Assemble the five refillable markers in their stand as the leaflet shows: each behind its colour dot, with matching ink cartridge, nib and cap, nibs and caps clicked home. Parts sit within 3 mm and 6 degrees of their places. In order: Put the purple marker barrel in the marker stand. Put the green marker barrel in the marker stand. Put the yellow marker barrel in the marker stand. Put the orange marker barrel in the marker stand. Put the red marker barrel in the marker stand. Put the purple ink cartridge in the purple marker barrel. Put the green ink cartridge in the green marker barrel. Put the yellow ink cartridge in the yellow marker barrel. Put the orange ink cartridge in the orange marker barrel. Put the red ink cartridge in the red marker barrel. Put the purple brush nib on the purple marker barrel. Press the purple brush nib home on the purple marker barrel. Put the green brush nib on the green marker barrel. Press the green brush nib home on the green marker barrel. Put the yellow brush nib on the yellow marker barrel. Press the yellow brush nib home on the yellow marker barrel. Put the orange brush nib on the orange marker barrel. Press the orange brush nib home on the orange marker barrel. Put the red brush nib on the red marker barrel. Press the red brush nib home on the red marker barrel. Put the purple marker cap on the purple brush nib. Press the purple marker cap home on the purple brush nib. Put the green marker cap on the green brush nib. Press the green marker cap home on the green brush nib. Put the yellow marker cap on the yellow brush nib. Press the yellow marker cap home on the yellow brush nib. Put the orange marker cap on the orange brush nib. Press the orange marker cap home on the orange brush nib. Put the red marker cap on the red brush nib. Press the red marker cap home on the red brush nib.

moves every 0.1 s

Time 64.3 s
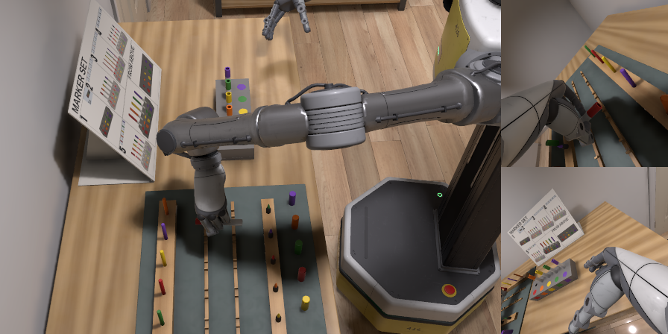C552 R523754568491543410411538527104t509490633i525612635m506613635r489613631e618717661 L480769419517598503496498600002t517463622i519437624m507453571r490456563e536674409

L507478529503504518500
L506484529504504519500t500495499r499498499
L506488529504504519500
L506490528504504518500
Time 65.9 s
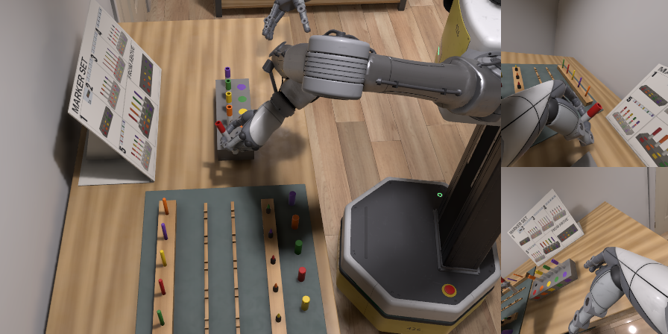C552 R524754568491543410411538527104t509490633i525612635m506613635r489613631e618717661 L484753469425561526528493596002t517463622i519437623m507452570r489454561e535661425

L505503528503504520500
L504506528503504520500e482527541
L504509527504504519500e484531541
L504512523503504515500
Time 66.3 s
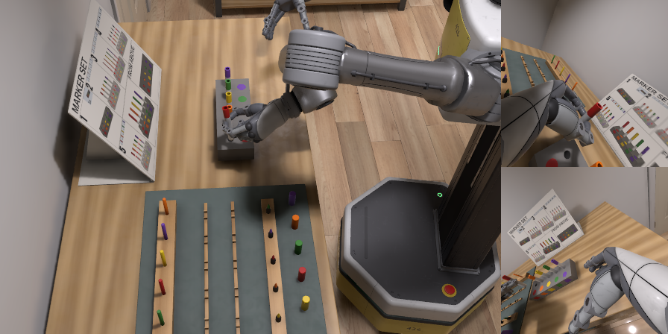C552 R524754568491543410411538527104t509490633i525612635m506613635r489613631e618717661 L484755482414537534535497594002t517463622i519437623m507452570r489454561e528671441

L504516515502502511500e491528531
L502514507501501507500e494519522
L501507502e498509513
L501501499
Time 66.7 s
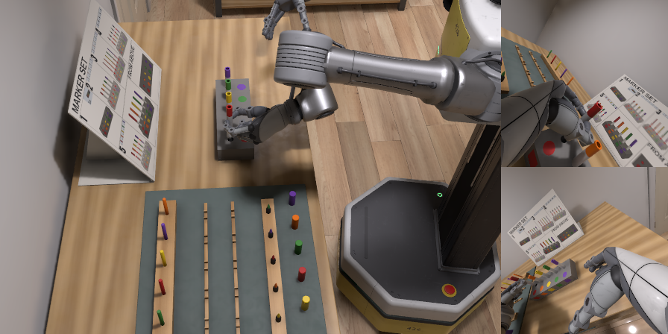C552 R523754568491543410411538527104t509490633i525612635m506613635r489613631e618717661 L485759486411527536538500593002t517463622i519437623m507452570r489454561e525679450

hold
hold
hold
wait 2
L501502499502500499500
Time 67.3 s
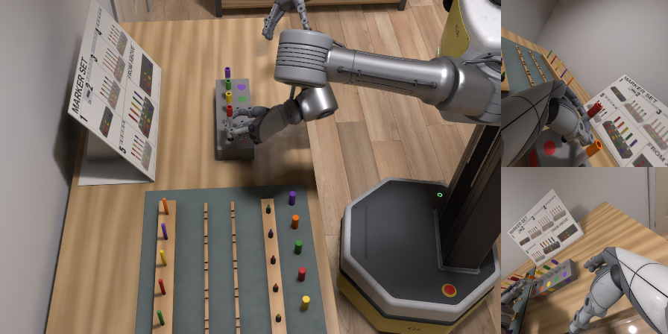C552 R524754568491543410411538527104t509490633i525612635m506613635r489613631e618717661 L485759486411527536538500593002t517463622i519437623m507452570r489454561e525679450

L501506499504500498500t500494498i500504499
L501507499
L500506499
L501510499
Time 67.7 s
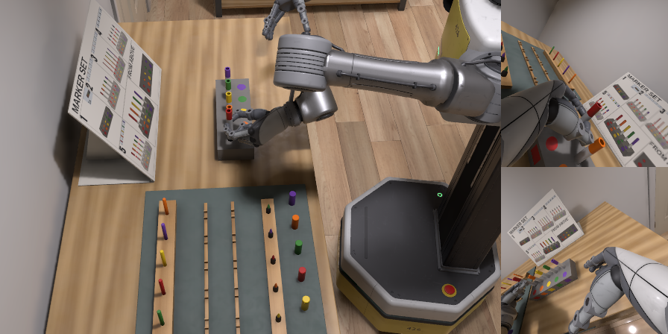C552 R524754568491543410411538527104t509490633i525612635m506613635r489613631e618717661 L485762486411527537537496593002t517463622i519436624m507452570r489454561e525681449

L501515499
L501519498
L500519498
L501514499t500496499
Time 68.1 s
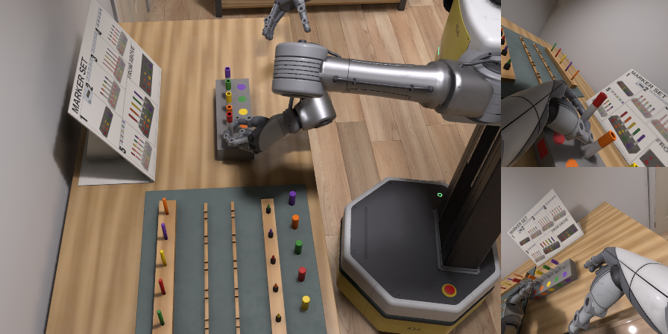C552 R524754568491543410411538527104t509490633i525612635m506613635r489613631e618717661 L485769486411527537537496593002t518462622i518436624m507452570r489454561e524687450

hold
Lt499496499i501506497
hold
L501501499
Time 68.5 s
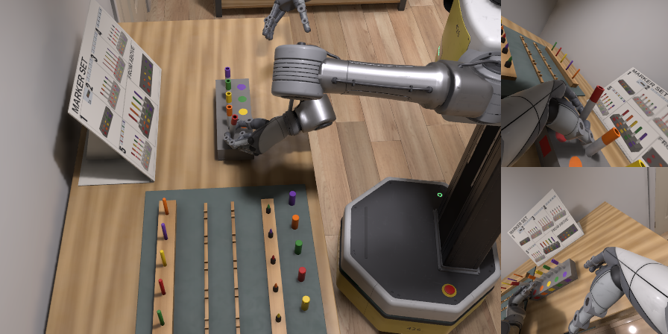C552 R524754568491542410411538527104t509490633i525612635m506613635r489613631e618717661 L485770486411528537538497593000t518460621i519439623m507452570r488454562e523688451

L501499499t500497499
L501496499t500498500
L501495500498500499500t500498500i500501500
L500495500494500497500
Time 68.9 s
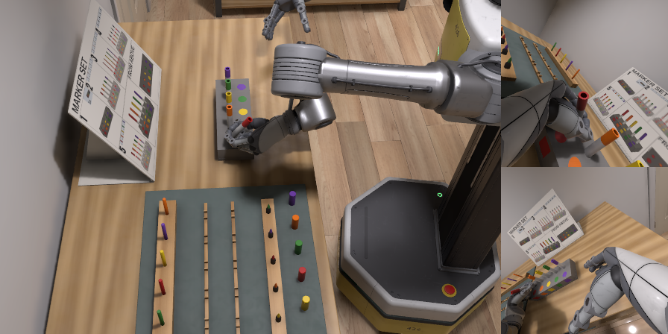C552 R523754568491543410411538527104t509490633i525612635m506613635r489613631e618717661 L485769486412529537538497593000t519457621i520442622m507452570r489454562e524687450

L500495501491500495500i500502500
L499495501490500494500t500498500
L500497500493500496500t500499501i500500502m500501510r501503510
L500498499t500498501i500502501
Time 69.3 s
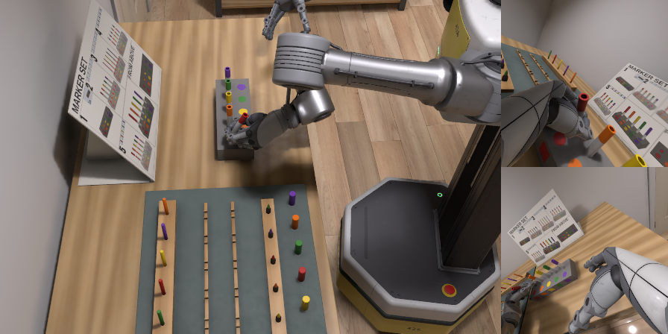C552 R524754568491542410411538527104t509490633i525612635m506613635r489613631e618717661 L484768487414540533538506592000t519456622i519442623m507453572r489455564e524682452

L501500499499500500500t500501501i500499501m500500508
Lt500498499i500502499m500499501r500500501
L501499499m500499498r500500497
Lt501495498i501505498m500500497
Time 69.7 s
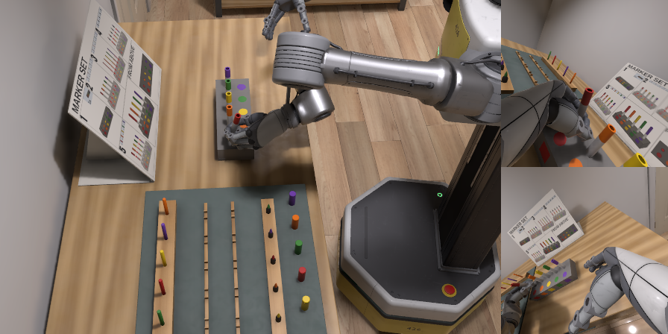C552 R523754568491542410411538527104t509490633i525612635m506613635r489613631e618717661 L484768487414540532538507592000t519456622i519442623m507453578r489457570e524682453

Lm500500497r500500497
L500499499500500498500t500496499m500500497r500500497
L499499500499500496500t500496499m500500497r500500497
L498499500497500494500t500496499m500500497r500500497
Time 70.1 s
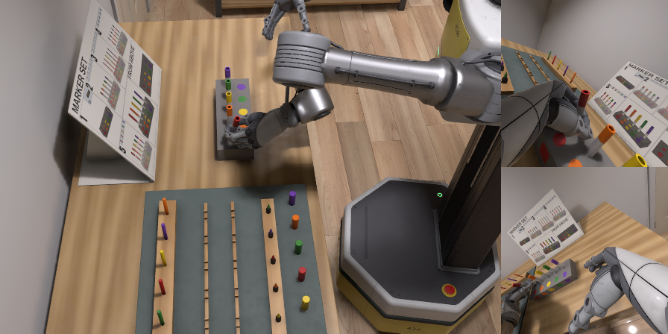C552 R524754568491542410411538527104t509490633i525612635m506613635r489613631e618717661 L484768487415543532538506592000t519455622i520443623m507453574r490457566e525681452

L498499501496500493500i500504498m500500497r500499497
L498499501496500492500m500500497
L498500501496500491500m500499497r500499498
L498500500496500492500r500499499
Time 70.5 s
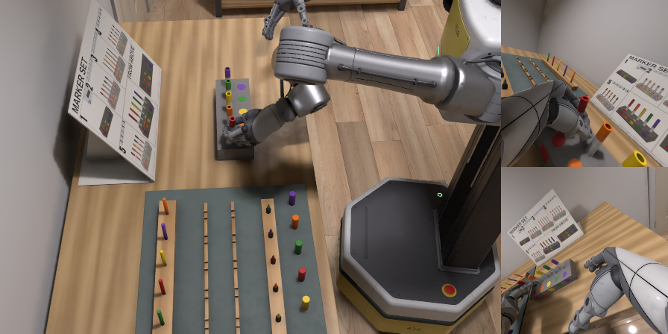C552 R524754568491542410411538527104t509490633i525612635m506613635r489613631e618717661 L483769488421553529539507592000t519455622i519443623m507453570r489456563e525677451

L498500500497500493500r499498499
Lt500496498
Li501504498
hold
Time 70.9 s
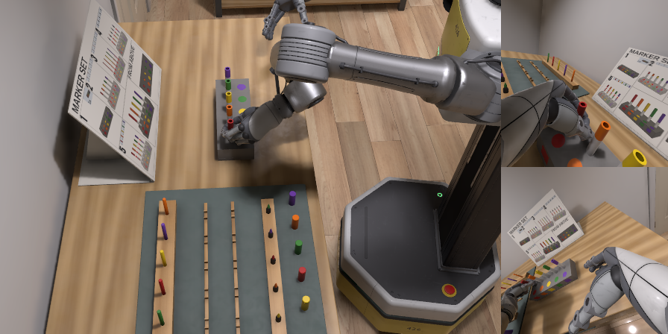C552 R524754568491542410411538527104t509490633i525612635m506613635r489613631e618717661 L483769488424559528539507592000t519455622i520443623m507452569r489454562e526676450

Lt500496499
Lt500496499
hold
Lt500498499i500502499
Lt500500499i500500499m500500502r501501501
Lt499507500i499493500m500501505r501502505
Lt498513500i498487500m500503506r500501506
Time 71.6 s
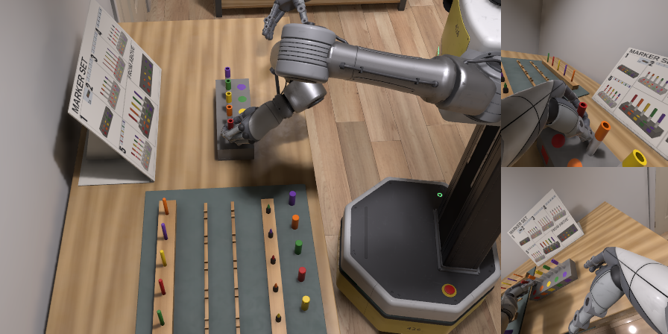C552 R524754568491543410411538527104t509490633i525612635m506613635r489613631e618717661 L483769488424559528539507592000t518457622i519441623m507452572r489455564e526676450

Lt498513501i498487501m499501507r500501506
Lm499500505r500501505
Li500498500
Lt500501500m500499502
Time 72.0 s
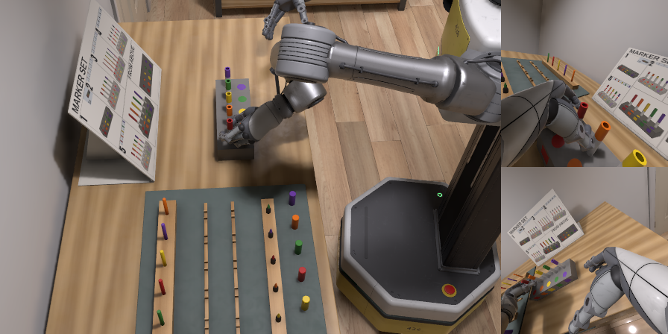C552 R524754568491543410411538527104t509490633i525612635m506613635r489613631e618717661 L483769488424559528539507592013t516470623i518428624m506453579r489457571e526676450

hold
L505498497
L511495495
L520490490499501499500
L527485485498502498500
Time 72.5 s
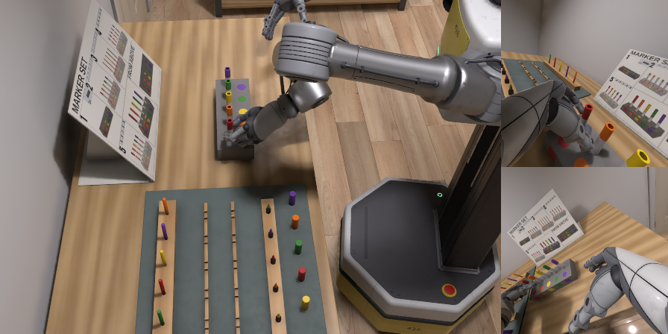C552 R523754568491542410411538527104t509490633i525612635m506613635r489613631e618717661 L487768486425560528540507592013t516470623i518428624m506453580r489457571e526674449

L524478479495505496500
L516473476493509493500
L509471474491511491500e522455468
L506471474490511491500e526454467
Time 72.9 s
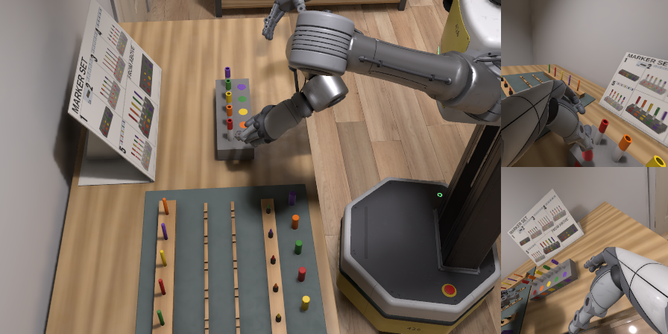C552 R524754568491542410411538527104t509490633i525612635m506613635r489613631e618717661 L494758477433568530550511586013t516470623i518428624m506453580r489457571e533659439

L505471476490511491500e529458467
L504473478491510491500e529466462
L503478482493508493500e525479462
L503484486495506495500e518490468
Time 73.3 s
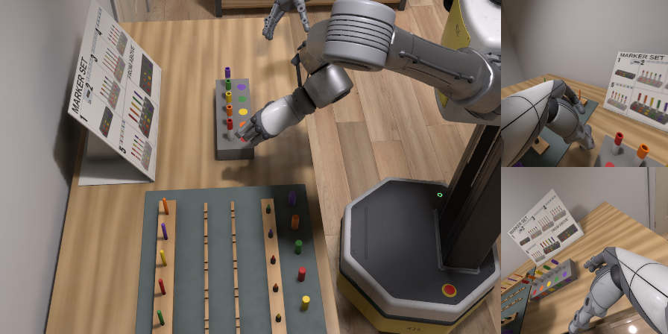C552 R524754568491542410411538527104t509490633i525612635m506613635r489613631e618717661 L497748469447579529563515576013t516470623i518428624m506453580r489457571e544645424

L502491492497503497500e510496481
hold
L500499499
hold
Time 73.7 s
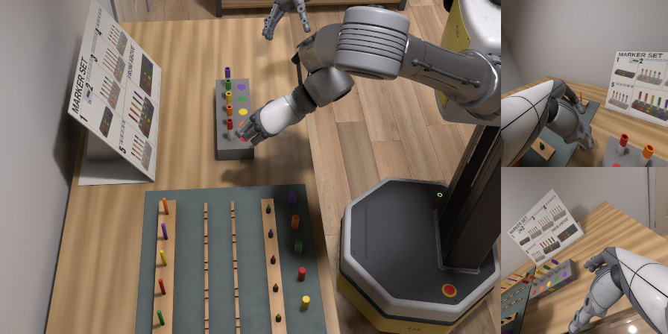C552 R523754568491542410411538527104t509490633i525612635m506613635r489613631e618717661 L497746467450582529566515574013t516470623i518428624m506453580r489457571e547644419

hold
Lt500501501i500497503m500500502
Lt498509508i499487510m499498517
Lt495524512i501474512m499486538
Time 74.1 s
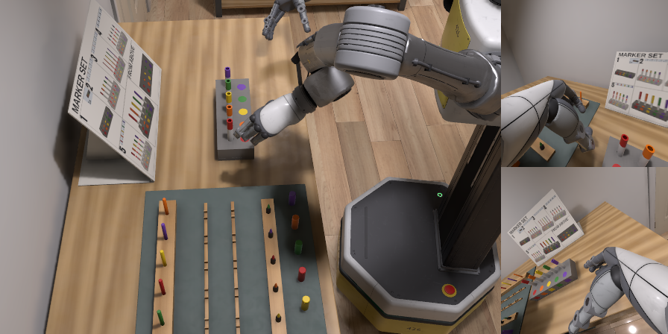C552 R524754568491543410411538527104t509490633i525612635m506613635r489613631e618717661 L497746467450581529566515574024t515476628i517418632m506453592r489457571e547644419

Lt494533509i506470507m498453549
Lt495528502i505479501m501440535
Li506488499m501458513
Lt499507498i503494499m502477501
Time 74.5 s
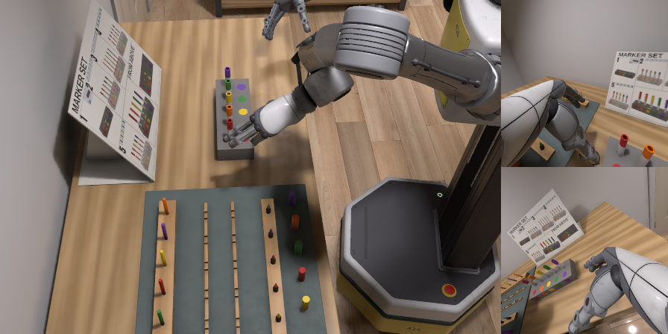C552 R524754568491543410411538527104t509490633i525612635m506613635r489613631e618717661 L497746467450581529566515574099t509507634i524389635m506395635r489457571e547644419

Li502497499
hold
Lt500498501m500501500
L497500495499502499500t501494501i501501500m500505500e502504490
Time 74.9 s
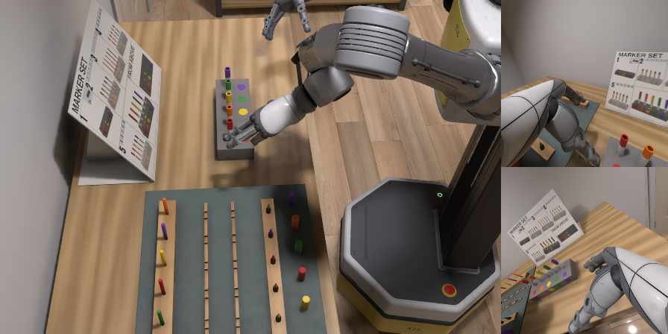C552 R524754568491543410411538527104t509490633i525612635m506613635r489613631e618717661 L497746467450582529566515574102t509508633i525392636m507389635r489457571e547644419

L492500489497504498500t502490501i501503499m500508500e505509476
L483501479495507496500t502489500i501505499m500510500e510516458
L474502469493510493500t502491500i500505499m500510500e516521447
L467503462492512492500t501491500i500506499m500510500e520521449
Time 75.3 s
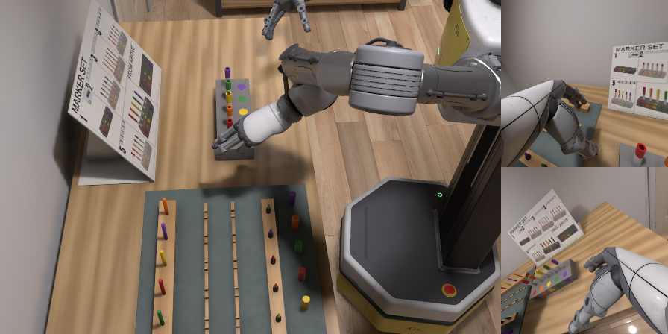C552 R524754568491543410411538527104t509490633i525612635m506613635r489613631e618717661 L489747457460588526575515565079t511495634i526399636m507401635r489457571e552649404

L465503460491513492500t502491500i500508500m500510500e519520457
L465502460490514492500t502490500i500510500m500511500e516520466
L464502460490514491500t502491500i500510500m500511500e511518474
L464503460490514491500t502491500i500511500m500511500e505518482
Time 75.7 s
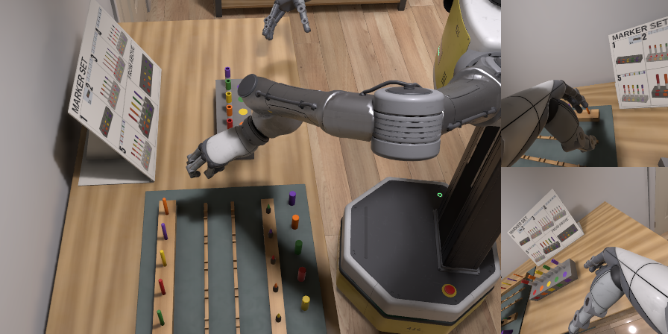C552 R524754568491543410411538527104t509490633i525612635m506613635r489613631e618717661 L475749441476595520588512547053t513483634i526412636m507415635r489457571e559657390

L464503460490514492500t501491500i500511500m500511500e500516489
L464503460490514492500t501491500i500511500m500511500e496519493
L464503460490514492500t501491500i500510500m500505500e491520498
L465506462490513492500t501492500m500505500
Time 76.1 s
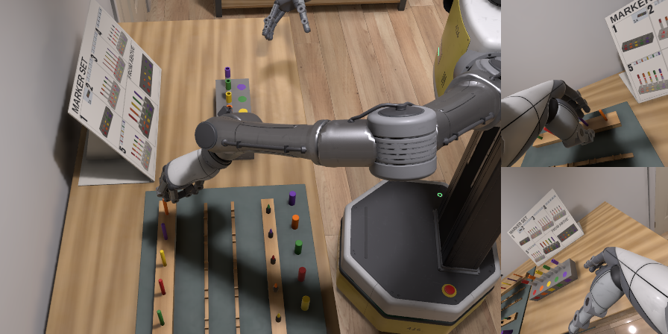C552 R524754568491543410411538527104t509490633i525612635m506613635r489613631e618717661 L461751424492599508596505527030t515472634i526426636m507426636r489457571e558664386

L466510464491513493500t500497500i500506500m500504500
L475514473493510495500t500501500i500502500m500501500
L485517484496506498500t500496499i500504499m500503499r500500499
L495513494t500498500i500501500m500501500r500500501
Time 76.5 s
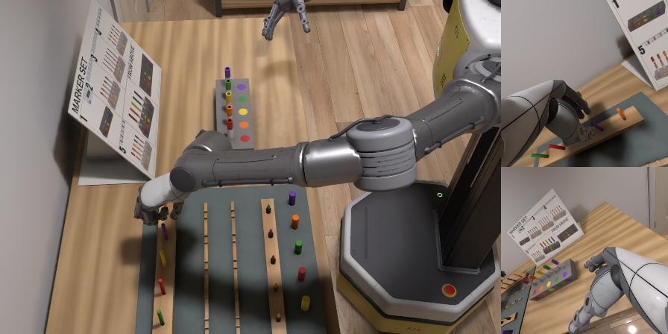C552 R523754568491543410411538527104t509490633i525612635m506613635r489613631e618717661 L452758414500600500599500515022t515469634i526430635m507430635r489457571e552672388

L500506498t500498499i500502499m500502499r499500500
L501500500t500501500i500499500m500499500r500500501
L501499500500500500500i500499500m500499500
Lt500500501i500500501m500500501
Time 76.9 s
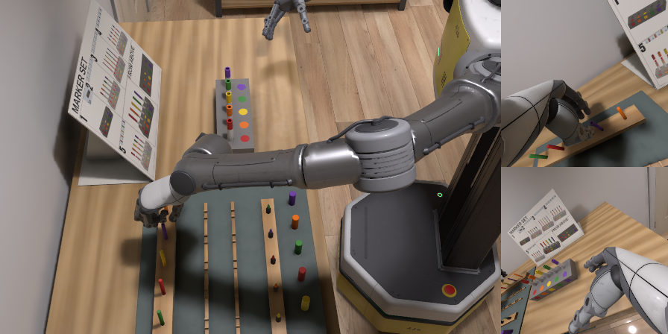C552 R524754568491543410411538527104t509490633i525612635m506613635r489613631e618717661 L452759413500600500599500515023t515469634i526430635m507430635r489457572e552673388

hold
hold
hold
L501498501
L502498501
